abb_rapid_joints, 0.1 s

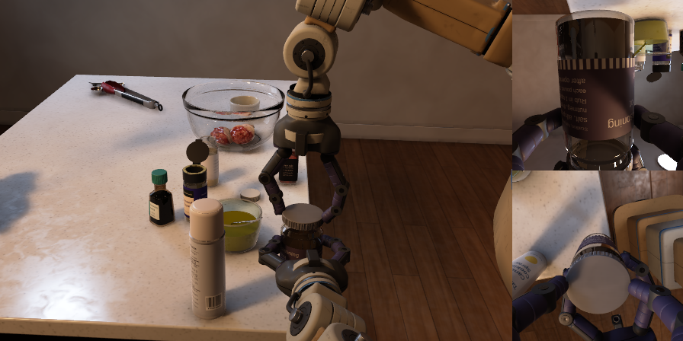R joints 112 23 -98 107 -85 19 6, 365 -178 180, 0 0 -100, -97 22 0, 53, tips 0 -34 145, 0 35 146. L joints 35 5 -55 84 -34 0 -58, 364 -173 128, 10 -98 -15, 99 10 0, 54, tips 0 36 146, 0 -35 146. Torso joints 592. Camera 386 536 581, 6 -90 -43, -100 -7 1
T_ROB_R: MoveAbsJ [112.0,22.9,-97.7,106.7,-85.0,19.3,6.4], vmax, fine, tool0;
T_ROB_R: g_MoveTo 52.7;
T_ROB_R: Set_thumb [0.0,-34.3,145.4];
T_ROB_R: Set_index [0.0,35.0,146.2];
T_ROB_L: MoveAbsJ [35.4,5.3,-55.4,84.4,-34.3,-0.3,-57.7], vmax, fine, tool0;
T_ROB_L: g_MoveTo 54.2;
T_ROB_L: Set_thumb [0.0,35.9,145.5];
T_ROB_L: Set_index [0.0,-34.8,146.2];
Set_torso [591.7];

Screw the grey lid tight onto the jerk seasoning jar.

T_ROB_R: MoveAbsJ [111.8,23.0,-97.5,106.9,-85.1,19.1,35.8], vmax, fine, tool0;
T_ROB_R: g_MoveTo 37.8;
T_ROB_R: Set_thumb [0.0,-0.2,132.4];
T_ROB_R: Set_index [0.0,-15.7,122.2];
T_ROB_L: MoveAbsJ [35.3,5.3,-55.5,84.6,-34.2,-0.5,-57.8], vmax, fine, tool0;
T_ROB_L: g_MoveTo 39.2;
T_ROB_L: Set_thumb [0.0,1.0,133.0];
T_ROB_L: Set_index [0.0,16.0,122.3];
